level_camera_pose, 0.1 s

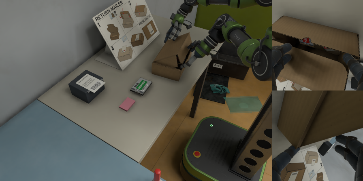R 163 661 1025, -45 55 -70, 27 -66 -70, 69, tips 0 -43 146, 12 43 147, -12 42 147. L 231 658 853, -41 77 48, -46 28 -84, 101, tips 0 59 145, 12 -58 147, -12 -60 146. Base. Camera 758, -2 72 69, 100 3 0
R541665506455555430527434430069t500500500i500500500m500500500 L558664463459577548454528416101t500500500i500500500m500500500 B500500500

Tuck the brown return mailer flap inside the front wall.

R541665506455556430527434430067i500498500 L560668468466582547467536413099m500505501
